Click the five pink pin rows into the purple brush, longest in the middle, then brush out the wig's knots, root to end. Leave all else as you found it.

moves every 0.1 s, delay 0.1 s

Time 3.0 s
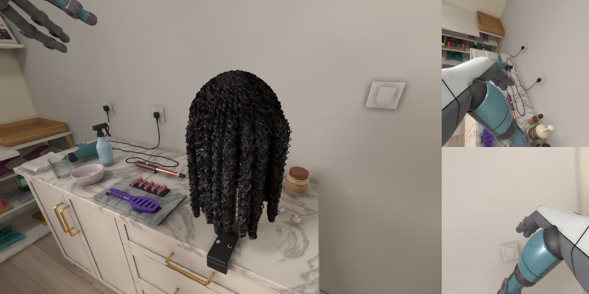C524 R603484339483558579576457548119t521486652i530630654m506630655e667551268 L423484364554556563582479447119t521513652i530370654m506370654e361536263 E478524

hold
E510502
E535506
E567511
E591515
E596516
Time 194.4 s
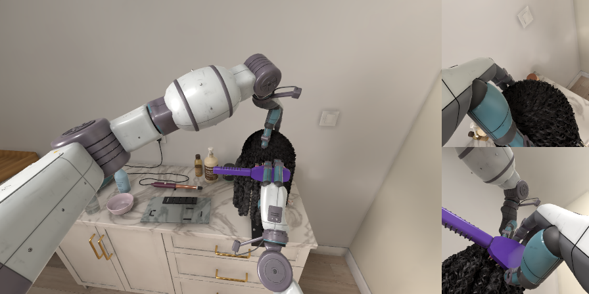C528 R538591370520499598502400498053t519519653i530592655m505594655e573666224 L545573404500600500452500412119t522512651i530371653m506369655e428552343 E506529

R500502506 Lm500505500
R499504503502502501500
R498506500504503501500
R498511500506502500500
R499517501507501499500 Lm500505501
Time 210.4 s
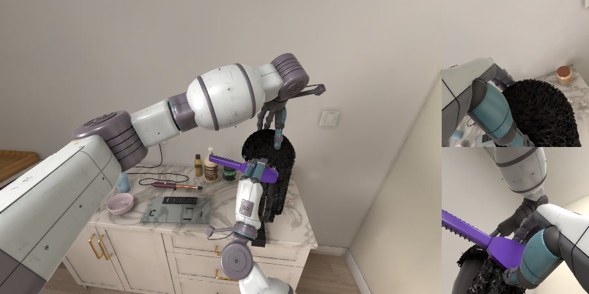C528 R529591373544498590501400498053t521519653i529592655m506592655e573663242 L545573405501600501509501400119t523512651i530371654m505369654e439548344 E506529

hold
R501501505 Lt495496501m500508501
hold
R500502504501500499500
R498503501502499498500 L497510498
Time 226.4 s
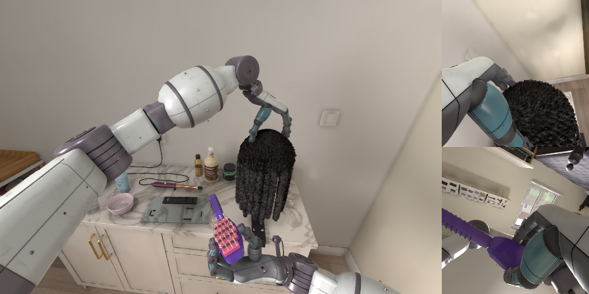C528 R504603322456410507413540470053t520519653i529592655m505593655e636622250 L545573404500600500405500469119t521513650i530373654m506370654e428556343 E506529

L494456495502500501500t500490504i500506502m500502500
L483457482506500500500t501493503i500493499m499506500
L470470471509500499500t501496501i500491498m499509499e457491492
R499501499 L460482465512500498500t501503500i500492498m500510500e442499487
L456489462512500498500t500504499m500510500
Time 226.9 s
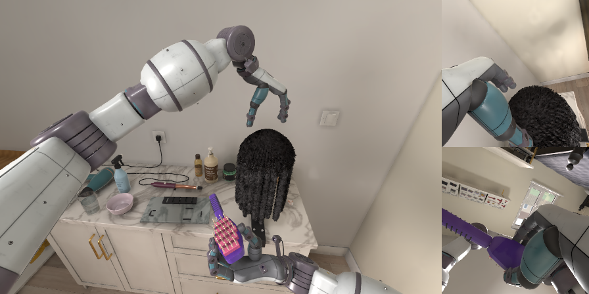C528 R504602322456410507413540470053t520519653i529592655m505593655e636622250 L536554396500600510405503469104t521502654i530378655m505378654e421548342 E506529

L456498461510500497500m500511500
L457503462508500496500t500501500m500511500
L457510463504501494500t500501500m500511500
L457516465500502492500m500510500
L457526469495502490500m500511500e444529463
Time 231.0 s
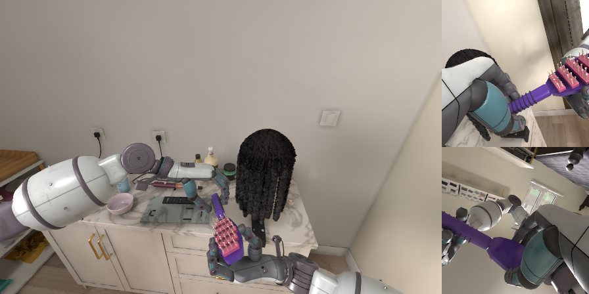C528 R504602322456410508413540470053t518519653i530592655m507593655e637621251 L495605353543590488412539473031t522468654i529416655m506417655e356590294 E506529

Lt499495500i500505500m500501500
Lt499495500i500505500
Lt500499499i500501499m500502499
Lt501486496i500509497m500507498
Lt503469488i500520492m501513495
Lt506455479i500530488m501517493
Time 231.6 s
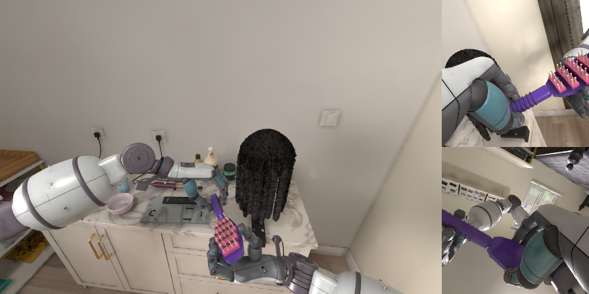C528 R504602322456410508413540470053t519519653i530592655m507593655e637621251 L495605353543590488412539473020t521462653i529422654m506421655e356590294 E506529

hold
L500500499499500500500
hold
Li491528487
hold
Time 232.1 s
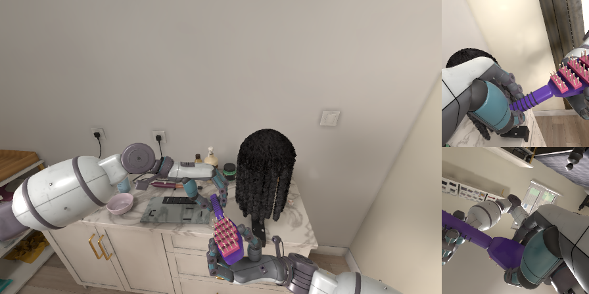C528 R504602321456410507413540470053t519519653i529592655m506593655e637621251 L495605354543589488412538471017t524461653i539424654m506423654e356590294 E506529

Rt506546488i500470492m500481494
Rt502520497i500487498m500492498
Rt500499500i499500500m501500500 Lt504455479i488528487
Ri500501500
Rm500501500
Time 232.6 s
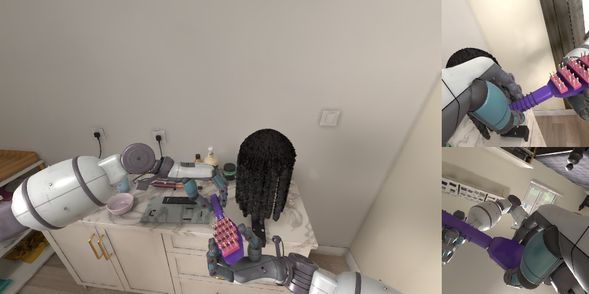C528 R504602322456410507413540470057t519517653i529593655m507594655e637621251 L495605353543589487412538471017t521461653i533423654m506423655e356590294 E506529

Rt500501500i500501500 Lt509456479i500528488
Rt500499500i500502500m500502500
Rt500496500i500505500m500506500
Rt501495500i500509500m500509499 L500500500
Rt502495500i500510500m499509499 Li496529487
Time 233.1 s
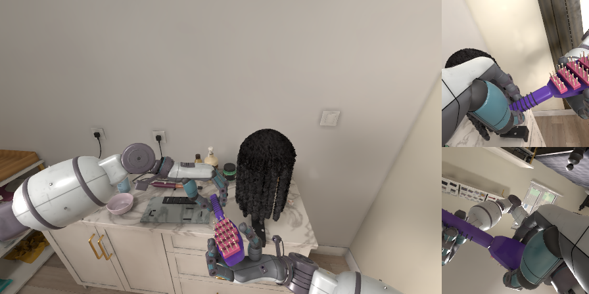C528 R504602322456410507413540470062t519515653i530597655m507598656e637621251 L495605353543589487412538472017t523461653i533423654m506423654e356590294 E506529

Rt502496500i500508500m499507500
Ri500503500m500502500
R500501500
R503507499t500497500i500503500m500503500
R507515499t500493500i500506500m500507500
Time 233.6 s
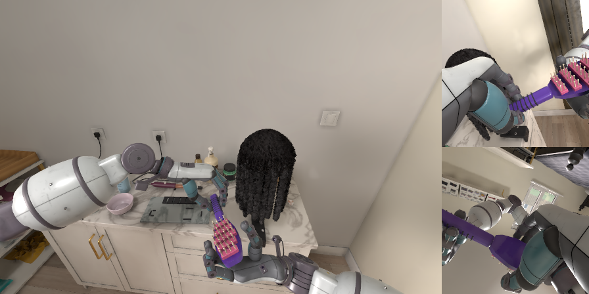C528 R504603322456410507413540470077t521509653i530607655m506607655e637621251 L495605353543589488412538472017t523461653i534424654m507422655e356590294 E506529

R514524498t500491500i500509500m500510500
R521530496t500491500i500508500m500508500
R530531493e509495485 L494500504
R538527491 L485500509
R543521490 L472499517
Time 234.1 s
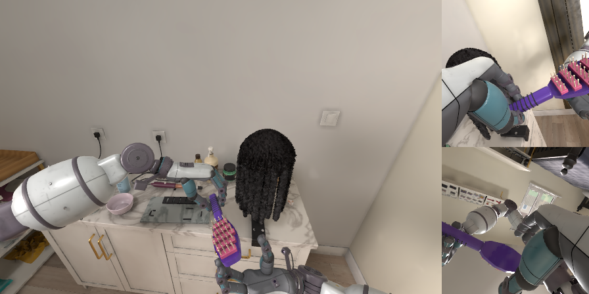C528 R515616319456410508413540470099t521498653i530618655m506618655e639622245 L493605354543590488412538472017t523461653i534424654m507422655e356590294 E506529

R545517488 L462501523
R543514488e517484483 L456501527500499500500e489492490
R539512489 L455503529499497501500t508455479i495529487
R530509492 L455508530498494503500
R521506495 L457512530498491504500t508455478i494530486
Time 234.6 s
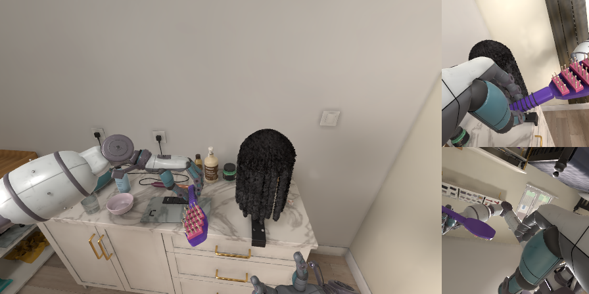C528 R536624313456411508413540470100t521497653i530618655m506618655e648614235 L473606367543590488413538470017t524461653i537425654m507422655e351587289 E506529

R511503497 L462516529498487505500
L467520527498484506500
L474521524498482507500i502528488m501513494e492489493
L478521522498482507500i504527489m501510495e493489495
L482521520498482507500e495491496
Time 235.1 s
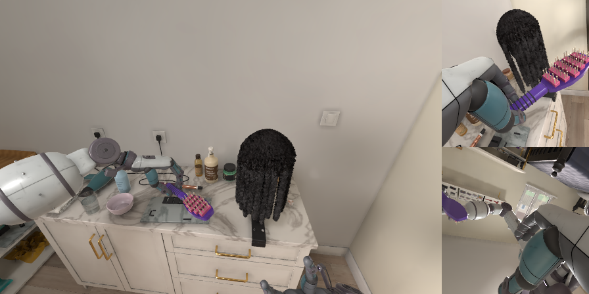C528 R540625312456410508413540470100t521497653i530618655m506618655e649612233 L457615381537593494419529450016t525461653i526423654m506427653e347584284 E506529

L483523520498482507500t505456478i502530487e497495498
L483521521498482506500e498496500
L482523520498482506500
L482522520498481507500t504457479i498532486m500513494
L483520520498481507500
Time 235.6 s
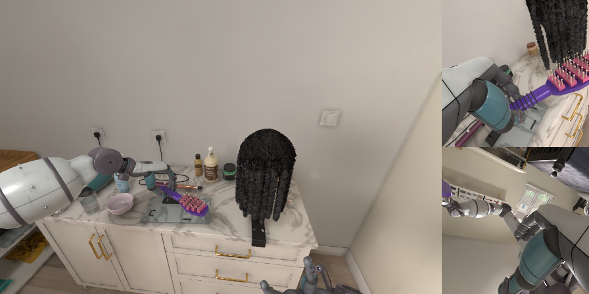C528 R540625312456410507413540470100t521497653i530618655m506618655e649612232 L446628393525597500438516423017t525460653i532422655m507423654e345581283 E506529

L484521520498482506500
L483522520498482506500i502531487
L483522521498482507500
L484522521498482507500
L484522521498482507500t503457479m501511495
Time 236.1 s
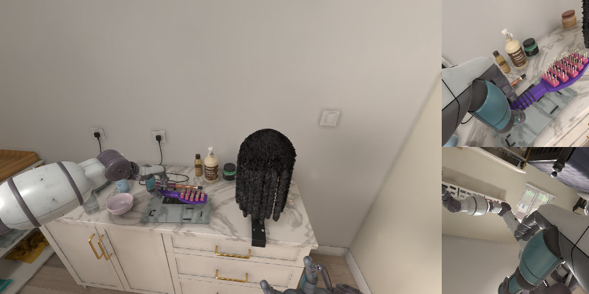C528 R540625312456410507413540470100t521497653i530618655m506618655e649612233 L437638402514599502462507408016t525460653i524421654m506425653e348583287 E506529

L484523521499482507500
L485527520499483506500
L487533517499485505500
L491537513499489504500t502457479m500511496e514514509
L495538508500494503500e512513506
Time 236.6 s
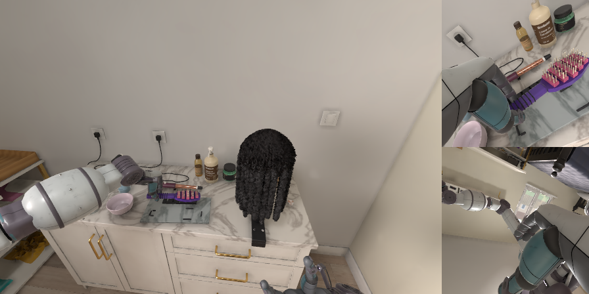C528 R540625312456410507413540470100t521497653i530618655m506618655e649612233 L428652413503600500491501400016t525460653i524421654m506425653e355590293 E506529

L499537503e509513502
L500536500501499501500
L501530500t502458480
L501523500
L501513500
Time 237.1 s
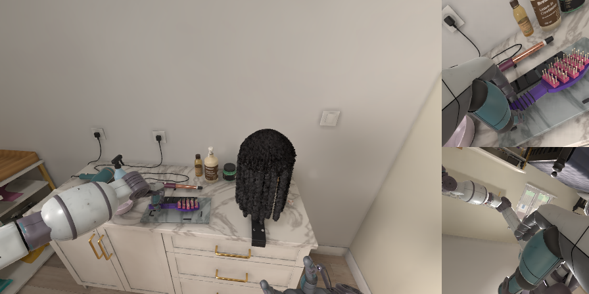C528 R540625312456410507413540470100t521497653i530618655m506618655e649612233 L426672415500600500496500400016t523460653i524421654m505425653e360597295 E506529

Lt501458479i505532486
L500500500
hold
Lt503458480i500531486m501515494
hold
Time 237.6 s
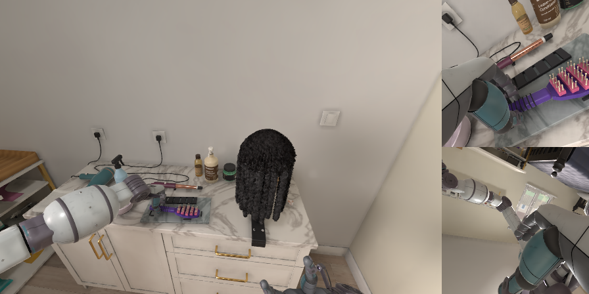C528 R540625312456410507413540470100t521497653i530618655m506618655e649612233 L426674415500600501496501400017t519460652i530423654m506422655e361599294 E506529

hold
R500500499 L501499500
hold
R500500499
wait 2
L500501499500499498500
